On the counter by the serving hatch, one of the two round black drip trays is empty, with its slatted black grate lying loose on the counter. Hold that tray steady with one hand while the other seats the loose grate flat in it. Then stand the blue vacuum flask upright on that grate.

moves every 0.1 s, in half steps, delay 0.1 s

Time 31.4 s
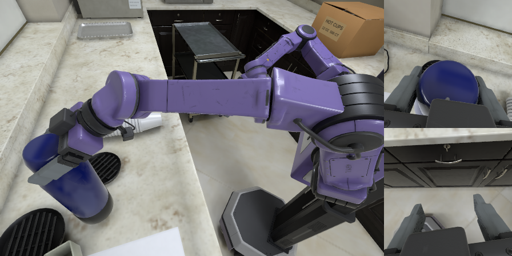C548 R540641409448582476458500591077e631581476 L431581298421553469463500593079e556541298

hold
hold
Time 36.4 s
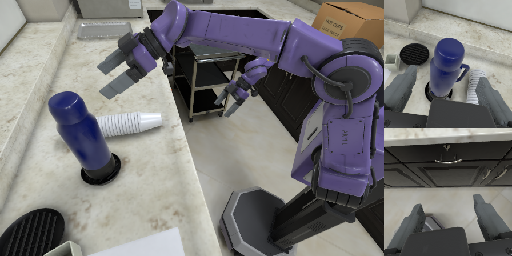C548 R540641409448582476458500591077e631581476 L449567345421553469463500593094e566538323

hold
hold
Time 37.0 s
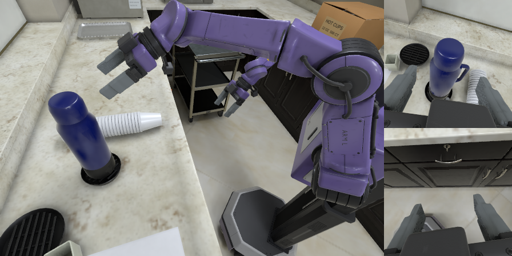C548 R540641409448582476458500591077e631581476 L448568345421553469463500593094e566538323

hold
hold
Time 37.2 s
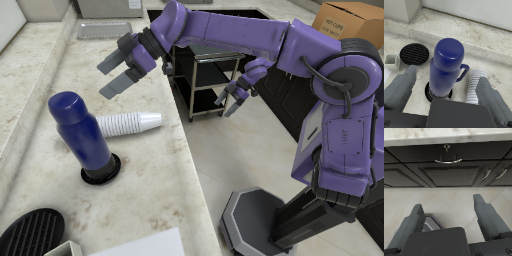C548 R540641409448582476458500591077e631581476 L448568345421553469463500593094e566538323

L500500500
hold
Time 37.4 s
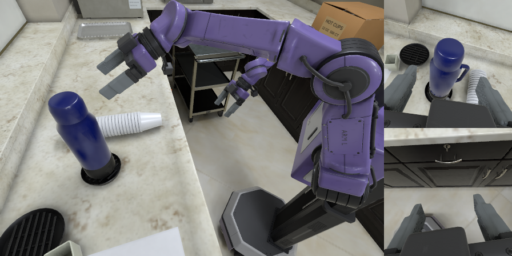C548 R540641409448582476458500591077e631581476 L448568345421553469463500593094e566538323

hold
hold
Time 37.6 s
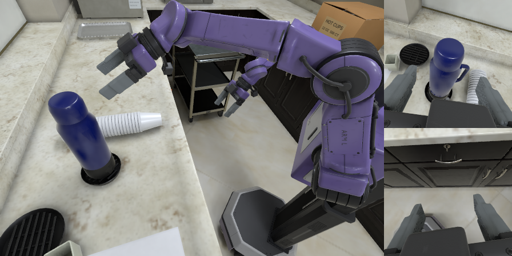C548 R540641409448582476458500591077e631581476 L448568345421553469463500593094e566538323

hold
hold
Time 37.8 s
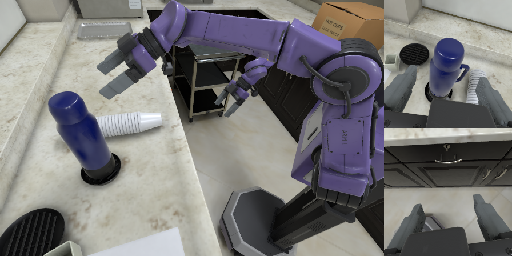C548 R540641409448582476458500591077e631581476 L448568345421553469463500593094e566538323

hold
hold
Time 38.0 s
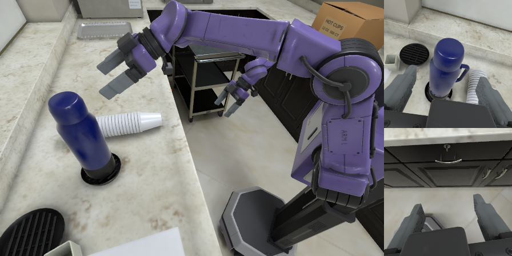C548 R540641409448582476458500591077e631581476 L448568345421553469463500593094e566538323

hold
hold
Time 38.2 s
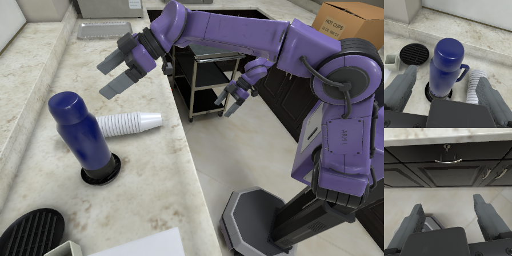C548 R540641409448582476458500591077e631581476 L448568345421553469463500593094e566538323

hold
hold
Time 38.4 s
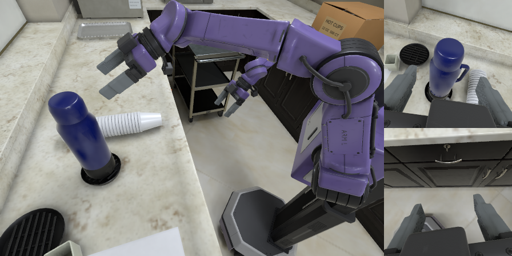C548 R540641409448582476458500591077e631581476 L448568345421553469463500593094e566538323

done
